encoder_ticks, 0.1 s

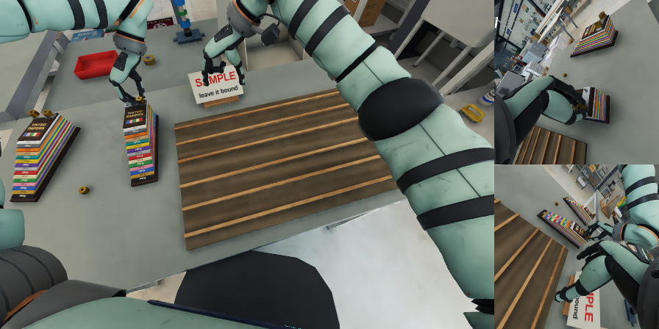R joints 98 11 -39 54 -125 103 107, 545 133 152, 0 0 -100, -16 99 0, 50, tips 13 -3 104, 12 82 105, 5 36 62. L joints 116 61 -119 67 -114 137 -61, 532 385 91, 0 0 -100, 90 -44 0, 9, tips 13 -28 104, 20 -47 105, 5 -51 105. Torso joints 176. Base. Head 9 49. Camera 179 14 423, 48 10 -87, 15 -99 -3
3160,2172,1603,2664,631,3216,3270,50,13,-3,104,12,82,105,5,36,62,3366,2745,692,2808,754,3610,1354,9,13,-28,104,20,-47,105,5,-51,105,176,0,0,2048,2146,2602

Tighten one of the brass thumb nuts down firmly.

3160,2173,1604,2665,631,3217,3270,50,12,-3,104,12,81,105,5,37,62,3366,2745,692,2809,754,3611,1356,13,13,-25,105,20,-50,105,5,-54,106,176,0,0,2048,2146,2602
